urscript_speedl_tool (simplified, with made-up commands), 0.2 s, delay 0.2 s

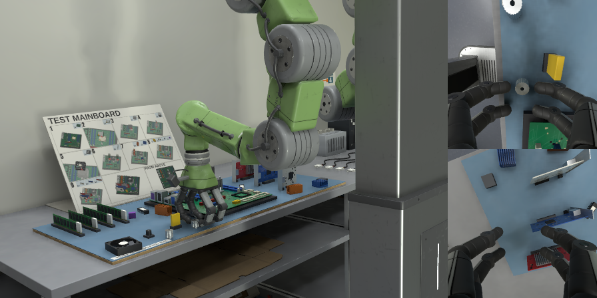R 178 278 1698, 0 100 0, -87 0 -48, 56, tips 19 -36 146, 18 36 147, -18 36 147, -18 -36 147. L -73 385 1237, 0 100 0, -71 0 71, 30, tips 18 23 131, 18 -23 131, -18 -23 130, -18 23 131. Base. Camera 1258, -1 16 99, 100 4 0

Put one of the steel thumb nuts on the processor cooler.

right: speedl(in_tool([0.000, 0.000, 0.000, 0.00, 0.00, 0.00]), a=5)
right: rq_move(142)
right: set_thumb([0.000, 0.000, 0.000])
right: set_index([0.000, 0.000, 0.000])
right: set_middle([0.000, 0.000, 0.000])
right: set_ring([0.000, 0.000, 0.000])
left: speedl(in_tool([0.000, 0.000, 0.000, 0.00, 0.00, 0.00]), a=5)
left: rq_move(216)
left: set_thumb([0.000, 0.000, 0.000])
left: set_index([0.000, 0.000, 0.000])
left: set_middle([0.000, 0.000, 0.000])
left: set_ring([0.000, 0.000, 0.000])
set_base([0.000, 0.000, 0.00])
